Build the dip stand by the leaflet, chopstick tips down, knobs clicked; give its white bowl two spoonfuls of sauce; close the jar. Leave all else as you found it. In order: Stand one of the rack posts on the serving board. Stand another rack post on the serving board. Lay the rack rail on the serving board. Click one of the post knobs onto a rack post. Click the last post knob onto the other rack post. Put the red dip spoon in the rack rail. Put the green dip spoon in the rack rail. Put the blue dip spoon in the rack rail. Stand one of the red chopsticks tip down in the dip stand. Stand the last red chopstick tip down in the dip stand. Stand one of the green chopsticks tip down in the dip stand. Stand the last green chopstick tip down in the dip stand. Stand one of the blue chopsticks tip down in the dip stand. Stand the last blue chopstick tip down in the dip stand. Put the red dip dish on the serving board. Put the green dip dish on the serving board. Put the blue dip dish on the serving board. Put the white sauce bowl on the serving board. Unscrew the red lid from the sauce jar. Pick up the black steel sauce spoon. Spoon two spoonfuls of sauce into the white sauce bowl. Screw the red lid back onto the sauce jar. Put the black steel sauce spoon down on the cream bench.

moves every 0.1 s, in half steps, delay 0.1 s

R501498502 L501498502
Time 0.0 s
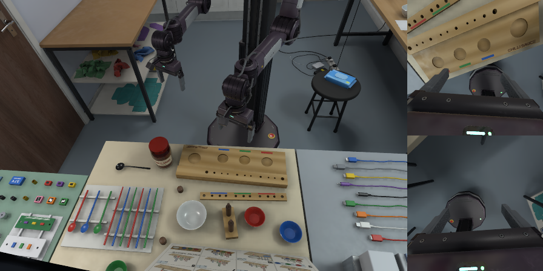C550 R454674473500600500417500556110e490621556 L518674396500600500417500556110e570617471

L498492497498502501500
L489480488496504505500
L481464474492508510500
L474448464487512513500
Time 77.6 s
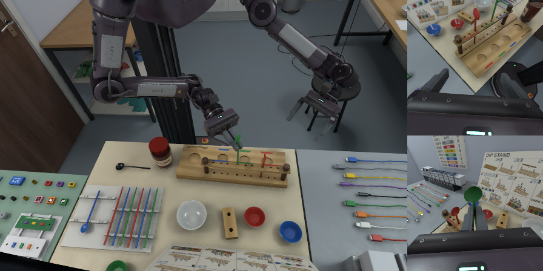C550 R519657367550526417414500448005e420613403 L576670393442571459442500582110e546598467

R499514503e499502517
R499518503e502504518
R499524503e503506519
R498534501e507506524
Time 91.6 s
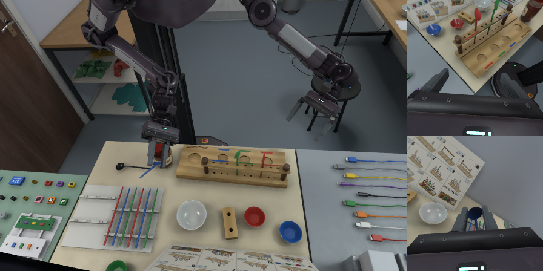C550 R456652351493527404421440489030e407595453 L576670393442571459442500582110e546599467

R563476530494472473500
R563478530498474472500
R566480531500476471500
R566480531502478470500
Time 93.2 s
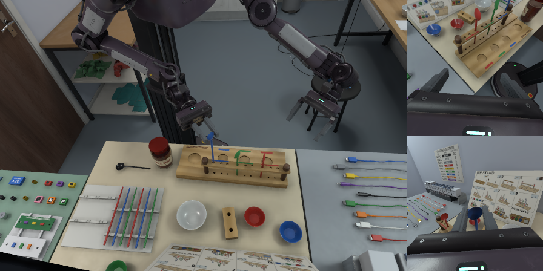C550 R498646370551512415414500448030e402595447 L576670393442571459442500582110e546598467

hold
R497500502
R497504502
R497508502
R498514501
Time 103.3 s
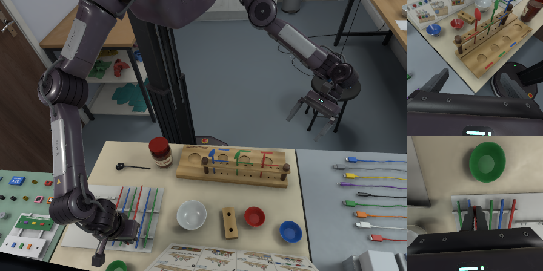C550 R430694311502600501400502502005e407591374 L575670393442571459442500582110e546598467

R563450497476472492500
R563450497476472492500
R564452498474472493500
R566452502474474493500
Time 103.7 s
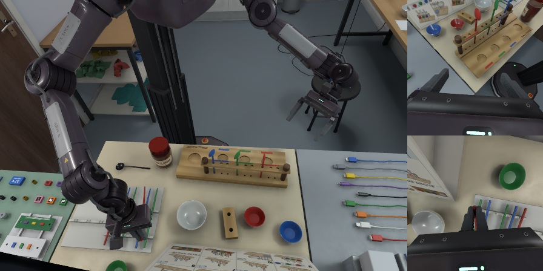C550 R444683310508598484402505480005e399587380 L576670393442571459442500582110e546598467

R568450505475474491500
R570450508473474489500
R572450510473476489500
R573450516475476488500
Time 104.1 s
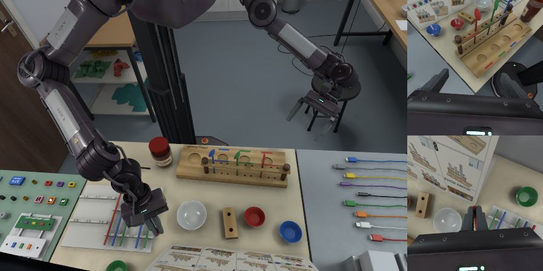C550 R459673310520592467409505460005e394585385 L576670393442571459442500582110e546598467

R577450521474476486500
R579452525473476484500e489498517
R581452528472478483500e493500514
R582450530473480482500e496504512
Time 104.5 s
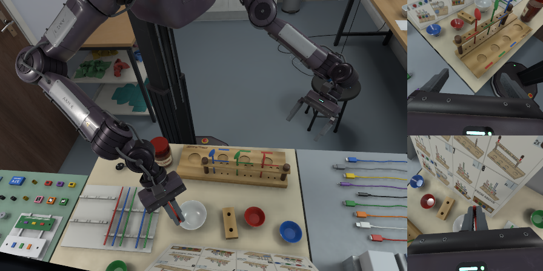C550 R476663314535582455418504443005e391585389 L576670393442571459442500582110e546598467

R581450532473480482500
R584452536473480482500
R588450542472480480500
R589450547472482480500
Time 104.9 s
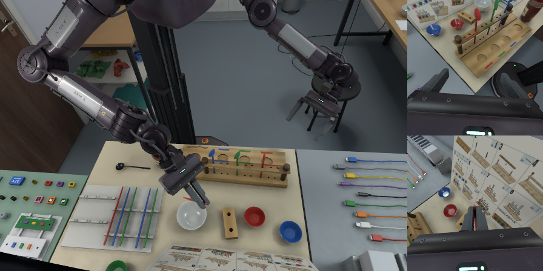C550 R495652320553566447428501430005e391586392 L576670393442571459442500582110e546599467

R588452552474484479500
R590452556477488479500e530540509
R589456561478492478500
R586460565481494479500
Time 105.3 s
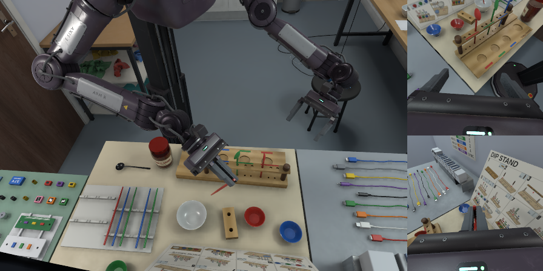C550 R515642331568546443437497422005e396593395 L576670393442571459442500582110e546599467

R583464567484496479500
R581464568486498478500
R581466571487500480500
R580468574488502479500
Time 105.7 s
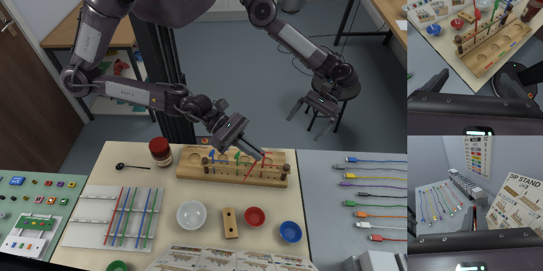C550 R533634345576527440439497421005e407606402 L576670393442571459442500582110e546598467

R578470571488502479500
R570474566488500482500
R546496544492500488500
R519520521
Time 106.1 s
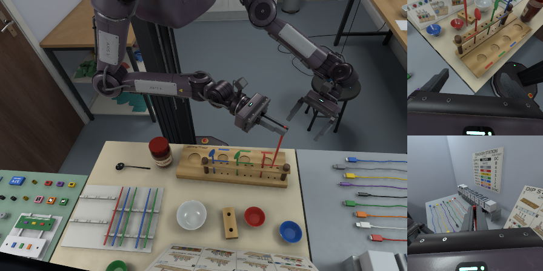C550 R551628360578510438438500422005e422615412 L576670393442571459442500582110e546599467

R503526508
R498518501
R497508499
hold
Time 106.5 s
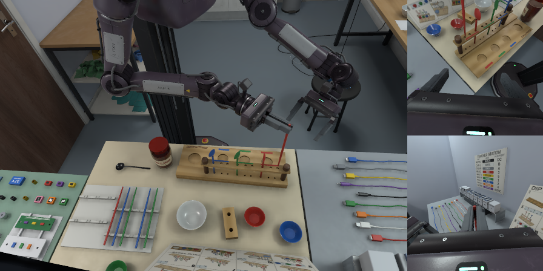C550 R554632363578508438438500422005e425617414 L576670393442571459442500582110e546599467

hold
hold
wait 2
R496500501
hold
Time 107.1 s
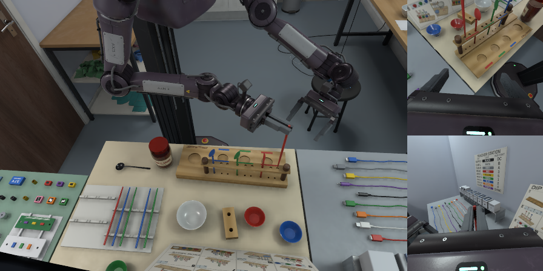C550 R553632362578508438438500422005e425617414 L576670393442571459442500582110e546599467

hold
hold
R502500499502500499500
R502502496
R501506497
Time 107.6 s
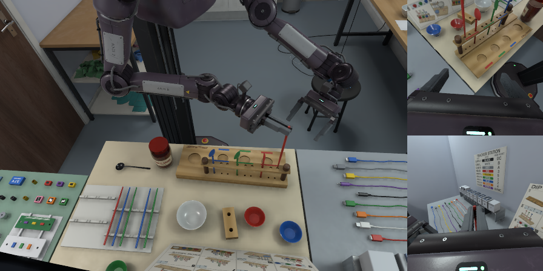C550 R553633362578508438437501422005e425616414 L576670393442571459442500582110e546599467

R498514501
R497520502
R499524503
R499534503
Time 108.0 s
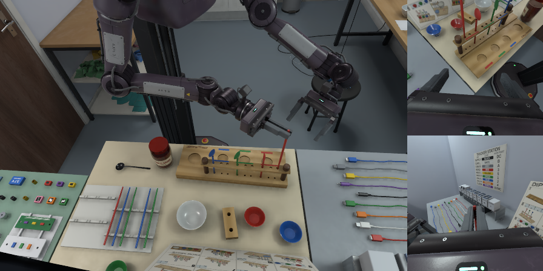C550 R553636361578508438437501422005e425617414 L576670393442571459442500582110e546599467

R499542503
R499542503
R499538503
R498528504
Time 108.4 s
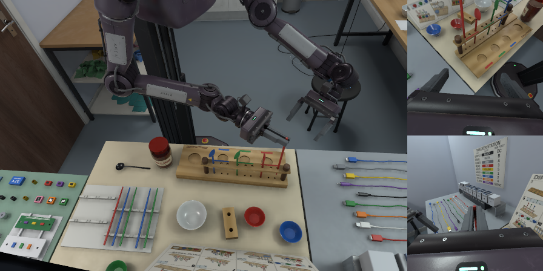C550 R554645361578508438437501422005e427617415 L576670393442571459442500582110e546599467

R498520504
hold
hold
hold
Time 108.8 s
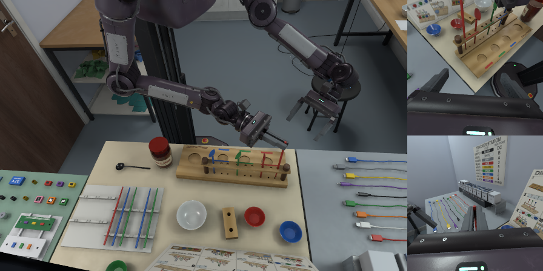C550 R554649362578508438438501422005e429618415 L576670393442571459442500582110e546599467

R498502501
R498504501
R498508501
R497512502
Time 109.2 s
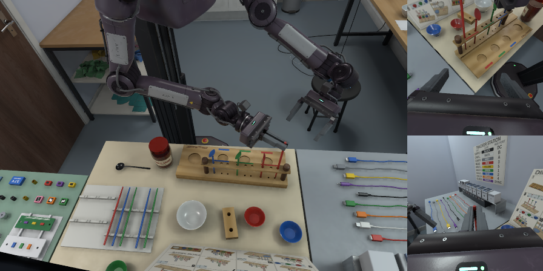C550 R554650361578508438438501422005e429618415 L576670393442571459442500582110e546599467

R498512504
R499512503
R498512501
R498512501
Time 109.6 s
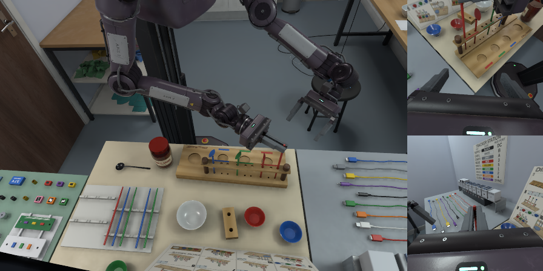C550 R553653362578508438438501422005e430618416 L576670393442571459442500582110e546599467

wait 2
R499498503
hold
R499498503500500500510
R498498501500500500508
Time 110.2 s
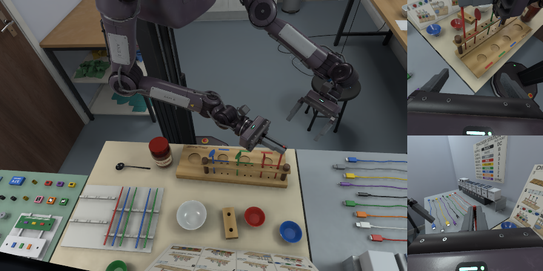C550 R553655362578508438438501422005e430618416 L576670393442571459442500582110e546599467

hold
hold
hold
hold
hold
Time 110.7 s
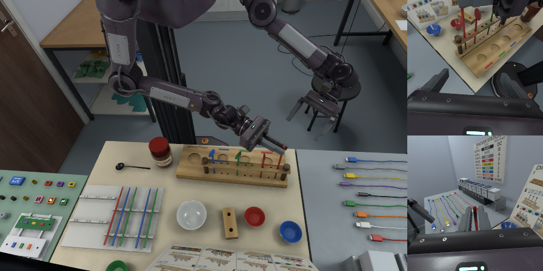C550 R553655362578508438438501422013e430618416 L576670393442571459442500582110e546599467

hold
R486496514e489498498
R465496523
R443496516507504503500
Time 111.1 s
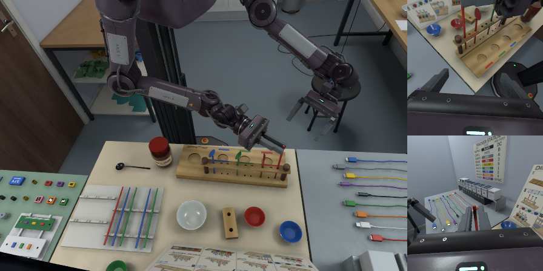C550 R551654363578509438438501422013e429618416 L576670393442571459442500582110e546599467

R427496498516508506503
R414498478523512509500
R404502463527514511500
R401502460528516513500
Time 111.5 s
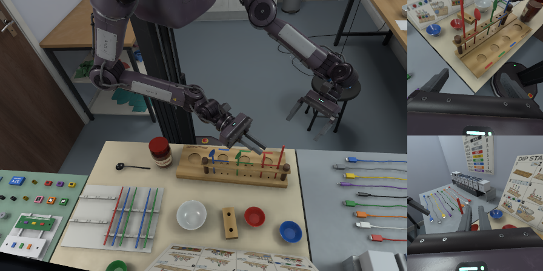C550 R534654361573521435432508427015e416613418 L575670393442571459442500582110e546599467

R401502460529516512500
R401504460529516512500
R402506462529516514500
R401510463529516514500e446448476
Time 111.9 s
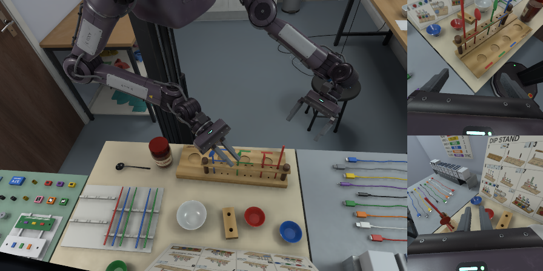C550 R512655352562543434423516438016e401603417 L576670393442571459442500582110e546599467

R401512463529516512500
R401516463529514512500
R401518463530514513500
R402520464530516513500
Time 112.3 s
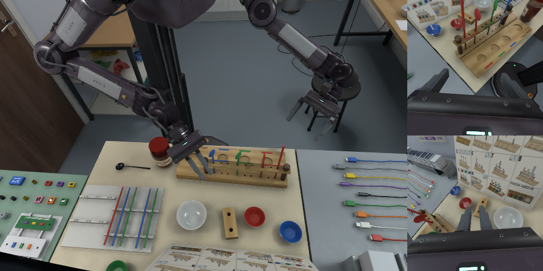C550 R491659343549563440415520452016e389591412 L575670393442571459442500582110e546598467

R403520466528516513500
R402522464528516513500e493490512
R400522465530516513500e511522531
R401524470530516513500e523538523
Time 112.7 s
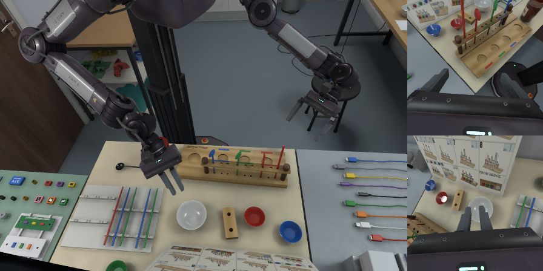C550 R469664334536579451408521467016e384582411 L575670393442571459442500582110e546598467

R402526471530514513500e517526489
R405530469530514513500e508508454
R406532467530514513500e506498436
R406532467529514512500e508494432
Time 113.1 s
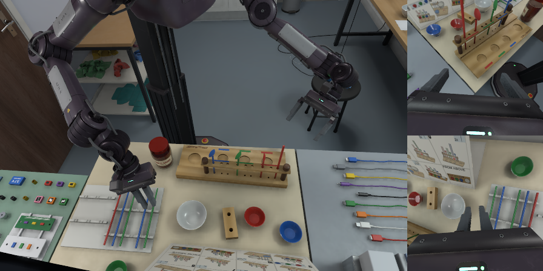C550 R447670327522592467403517482016e387587411 L576670393442571459442500582110e546598467

R405532469528514513500e510492428
R407536473528514513500
R407536473528514513500
R409538472528514513500
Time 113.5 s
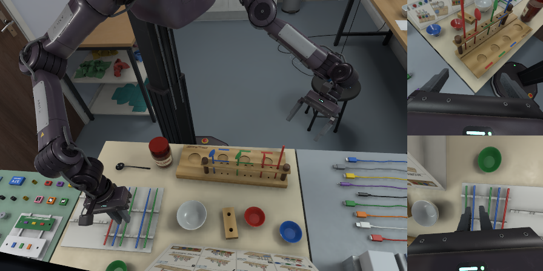C550 R426678320511598486401511496016e389586396 L576670393442571459442500582110e546599467

R412538472528514513500e541482403
R422540477522512512500
R438540483517510511500
R463536495509506506500
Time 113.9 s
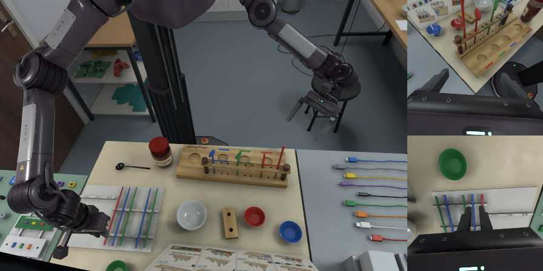C550 R411686314503600502400503506016e397583378 L575670393442571459442500582110e546598467

R485528503502502503500
R496516508501500502500
hold
hold
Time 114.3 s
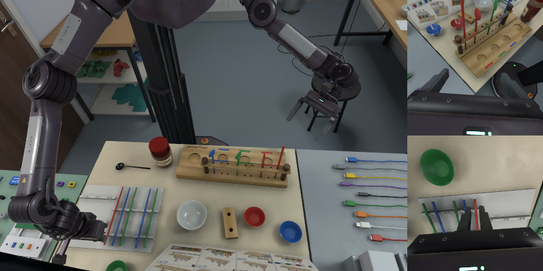C550 R406693313501600507400500509016e404585372 L576670393442571459442500582110e546599467

hold
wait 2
R502498506
hold
R502496506
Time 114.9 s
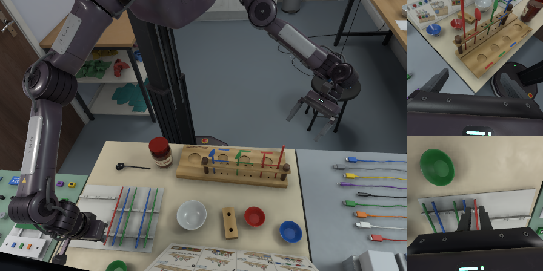C550 R406693313500600507400500509016e404585372 L576670393442571459442500582110e546598467

R501496504
hold
hold
R499512506
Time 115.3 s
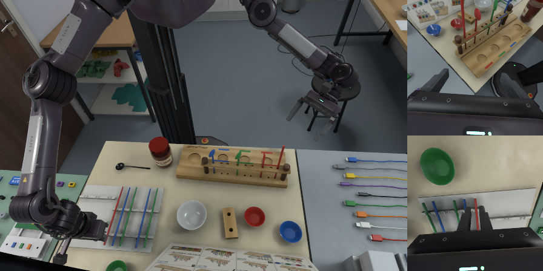C550 R406693313500600507400500509016e404585372 L576670393442571459442500582110e546598467

R497528507
R500538507
R502538506
R500530507
